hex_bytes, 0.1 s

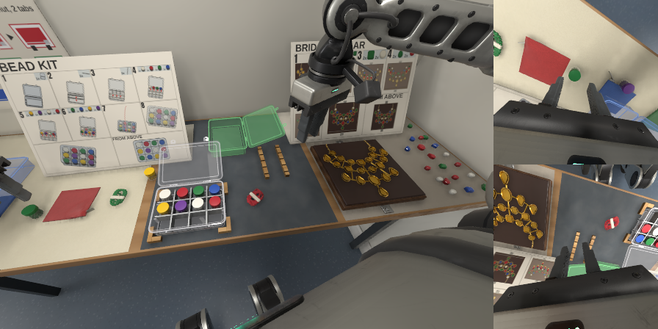R 135 256 317, 0 100 0, -82 0 -57, 26. L -526 354 209, 0 100 0, -92 -1 -39, 46. Base. Head -23 49. Camera 430, 0 75 66, 100 0 0

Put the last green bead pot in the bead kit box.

800800800800800800C3D8067F48738267F280095F800800800800800
